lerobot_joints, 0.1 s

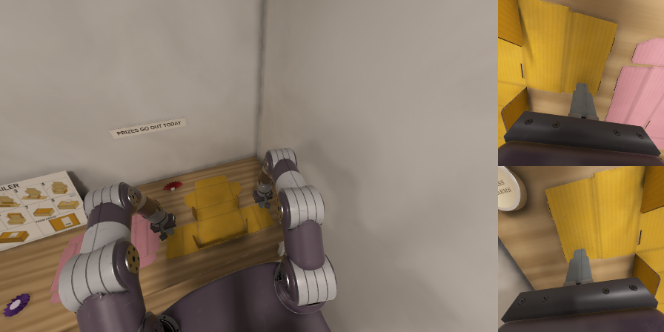R joints 12 47 34 75 7 23 -17, 471 -268 43, 1 5 -100, 3 100 5, 0. L joints 5 53 25 80 7 23 -13, 487 212 42, 0 -5 -100, 3 100 -5, 0. Torso joints 784. Base. Camera 20 -28 863, 66 -25 -71, -35 -94 0
{"right_j1.pos": 12.4, "right_j2.pos": 47.4, "right_j3.pos": 34.5, "right_j4.pos": 75.3, "right_j5.pos": 7.1, "right_j6.pos": 22.7, "right_j7.pos": -17.5, "right_grip.pos": 0, "left_j1.pos": 4.6, "left_j2.pos": 53.0, "left_j3.pos": 24.7, "left_j4.pos": 79.7, "left_j5.pos": 7.2, "left_j6.pos": 22.7, "left_j7.pos": -12.8, "left_grip.pos": 0, "t1.pos": 784.3, "forward.pos": 0.0, "left.pos": 0.0, "turn_left.pos": 0.0}

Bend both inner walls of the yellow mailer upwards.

{"right_j1.pos": 12.4, "right_j2.pos": 48.2, "right_j3.pos": 34.1, "right_j4.pos": 74.7, "right_j5.pos": 7.0, "right_j6.pos": 23.5, "right_j7.pos": -17.4, "right_grip.pos": 43, "left_j1.pos": 4.5, "left_j2.pos": 53.3, "left_j3.pos": 24.7, "left_j4.pos": 79.5, "left_j5.pos": 7.1, "left_j6.pos": 22.6, "left_j7.pos": -12.7, "left_grip.pos": 43, "t1.pos": 784.3, "forward.pos": -0.1, "left.pos": 0.0, "turn_left.pos": 0.0}
